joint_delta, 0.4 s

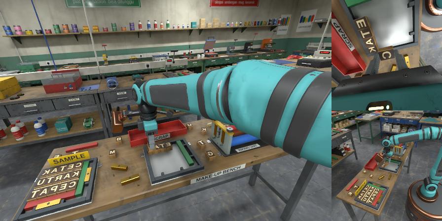R joints -6 -8 111 1 77 -73, 568 60 106, -1 1 -100, -98 19 1, 41. Camera 71 209 498, 82 -37 -43, -43 -90 -5

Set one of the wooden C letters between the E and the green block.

R624531494496473363492
